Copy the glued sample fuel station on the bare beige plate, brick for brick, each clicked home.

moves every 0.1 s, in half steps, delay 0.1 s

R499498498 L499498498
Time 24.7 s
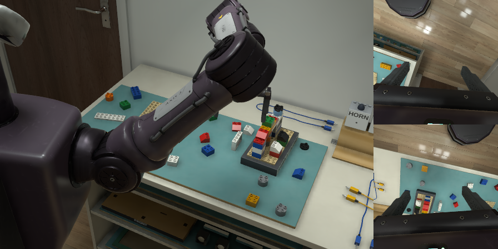C537 R537666477500600500401500516110e525586402 L345663518500600500401500517110e315585448

R499494498 L499494498
R499484498e500484504 L498484497e502484503
R498470497e502468503 L498470497e500468504
R500456496e500458504 L498458497e502458503
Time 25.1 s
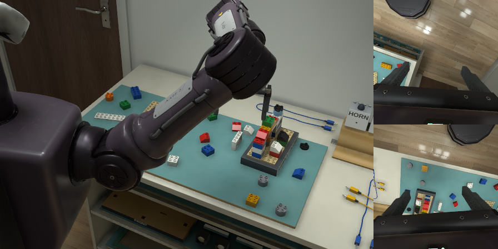C537 R537662477500600500401500516110e525583402 L345659518500600500401500517110e316581448

R500448496e496454505 L500448496e506456503
R499448498e494454506 L501448497e506456503
R499454498e499458505 L500456500e505458504
R499460498e501460506 L497462499e503460505
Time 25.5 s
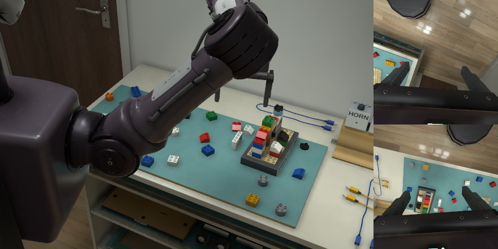C537 R537651477500600500401500516110e524573402 L345649518500600500401500517110e316572448

R499460498e500460504 L499460498e502458503
R498458497e499458505 L499458498e502458503
R498458497e500458504 L498458497e502460503
R498458497e500460504 L498458497e502460503
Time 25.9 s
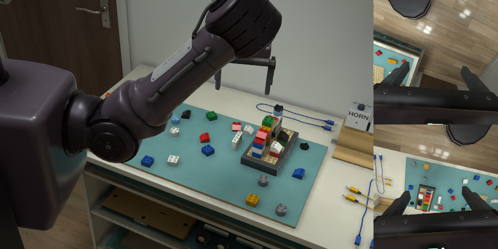C537 R537642477500600500401500516110e524564402 L345640518500600500401500517110e316563448

R499460498e501460506 L499460498e503460505
R499470498e504464507 L499470498e500464507
R499486498e506476506 L499486498e498478508
hold
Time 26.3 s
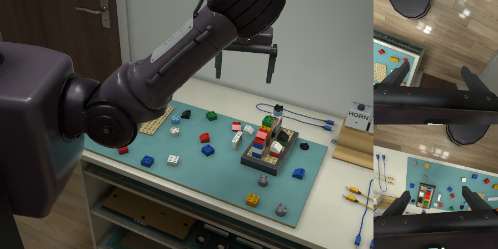C537 R537636477500600500401500516110e525557403 L345634518500600500401500517110e315556448

hold
hold
hold
hold
R500498496 L500498496
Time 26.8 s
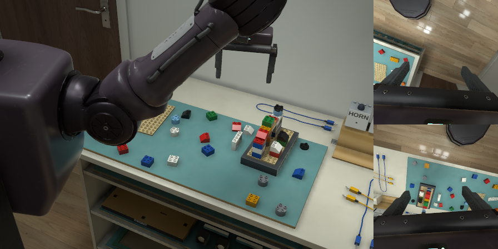C537 R537637477500600500401500516110e525557402 L345634518500600500401500517110e315556448

R503502494
R509508488501504502500
R514514480502506503500
R517522474503506505500
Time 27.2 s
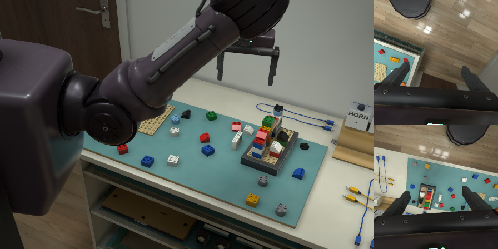C537 R539638476499600501402498518110e526558401 L345634518500600500401500517110e315556448

R517530469504506507500
R515538466504508507500
R511548463503508510500
R501560467503506512500
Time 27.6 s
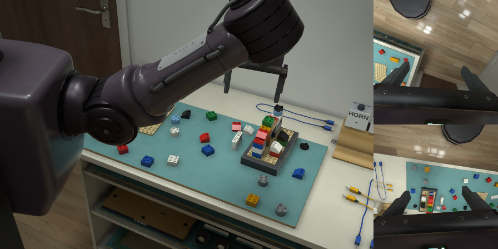C537 R542647468492600504403491524110e532566392 L345634518500600500401500517110e315556448

R490570471504502514500e533560473
R476576475502500515500e535572477
R460582479502496515500e534580482
R444584487503492517500e533586492
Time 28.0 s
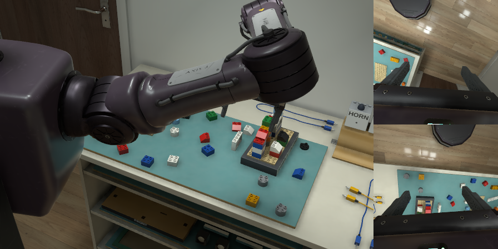C537 R538664464480598506405480523110e539581387 L345634518500600500401500517110e315556448

R425584498504488519500e530586503
R406582507503482517500e527586519
R393574512502476515500e525590534
R382564516504472514500e520588546
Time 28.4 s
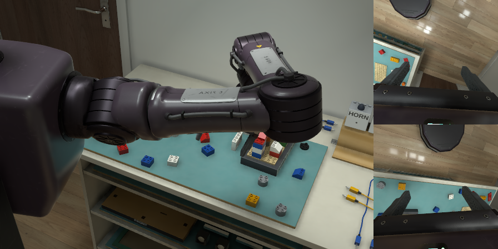C537 R518682465467594504406467510110e545600389 L345634518500600500401500517110e316556448

R374552519506466510500
R370542516507462508500e509572567
R373534510508460505500e504562577
R380524506510456501500e497544585
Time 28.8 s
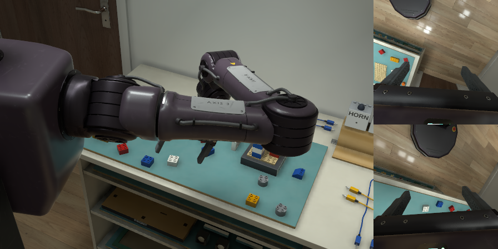C537 R494692469461592499409461486110e547613399 L345634518500600500401500517110e315555448

R391516500511454496500e493524590
R403512492509456492500e488512590
R420510487510456489500e480504593
R437510484511456487500e478496585
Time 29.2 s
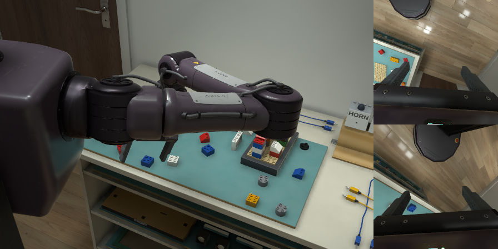C537 R469696468468594493420469449110e544619423 L345634518500600500401500517110e315556448

R455508483512460486500e474486578
R468508482511462484500e474476571
R484506484510464482500e475470564
R494506485510468482500e472466558
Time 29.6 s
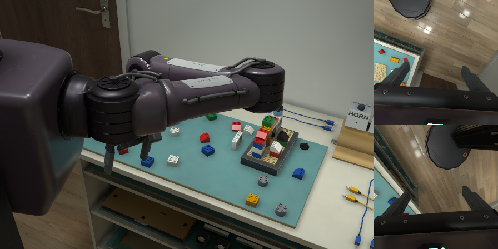C537 R462698465482598493436483425110e539614439 L345634518500600500401500517110e315556448

R502504487510474482500e475468547
R507502491509478483500e477472539
R509502492506480487500e477472532
R510502494506484490500e483478522
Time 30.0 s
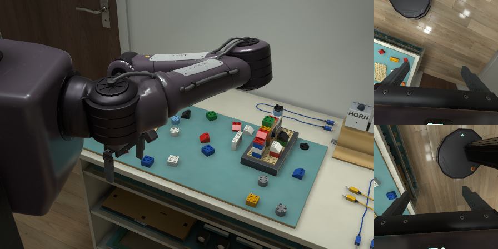C537 R463699464495600498449496414110e534608447 L344634518500600500401500517110e315556448

R510500497504490491500e485484518
R507500496503494494500e491492512
Re496496505
hold
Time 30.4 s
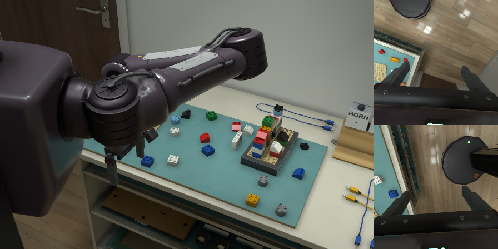C537 R464699463500600500454500411110e532605450 L344634518500600500401500517110e315556448

hold
hold
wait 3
R502498496
hold
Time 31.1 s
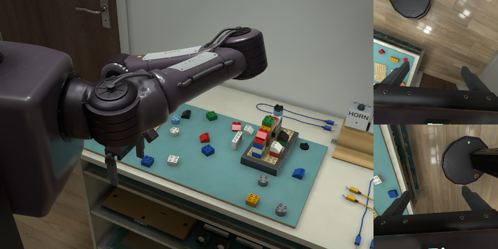C537 R464699463500600500454500411110e532605450 L344634518500600500401500517110e316556448

hold
hold
B503500500
B509499501
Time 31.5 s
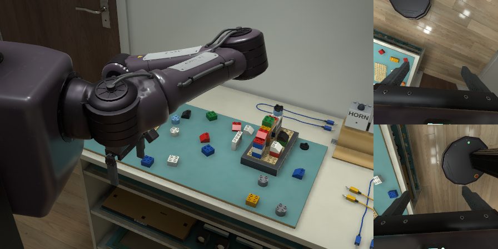C537 R465699463500600500454500411110e532605450 L345634518500600500401500517110e316556448

R500500500 B518499502
B527499503
B534498504
B540498505
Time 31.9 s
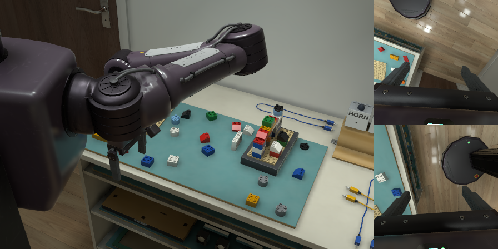C537 R466699470500600501454500411110e533605457 L345634524500600500401500516110e317556455

B544498505
B547497505
B547497506
B545498506
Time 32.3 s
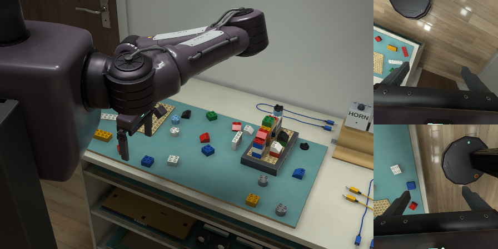C537 R469699492500600500456500410110e537605483 L348634545500600500401500514110e321556476

B542498505
B537498504
B531498504
B523499503
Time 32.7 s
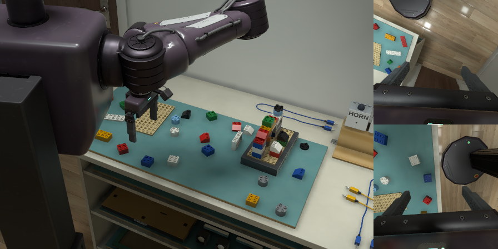C537 R471699509500600500457500410110e539605498 L349634560500600500401500513110e323556488

B515499502
hold
hold
hold
